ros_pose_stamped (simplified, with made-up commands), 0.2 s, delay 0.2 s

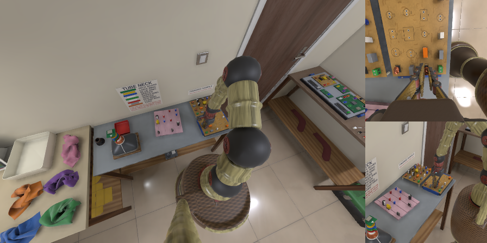R 455 -122 65, 0 0 -100, -99 -10 0, 9. Camera 41 175 1002, 47 -11 -88, -22 -97 0
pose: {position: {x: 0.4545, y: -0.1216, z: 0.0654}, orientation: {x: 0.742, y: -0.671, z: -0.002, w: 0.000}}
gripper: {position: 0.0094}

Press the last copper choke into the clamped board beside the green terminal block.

pose: {position: {x: 0.4543, y: -0.1213, z: 0.0536}, orientation: {x: 0.741, y: -0.672, z: -0.002, w: 0.000}}
gripper: {position: 0.0000}
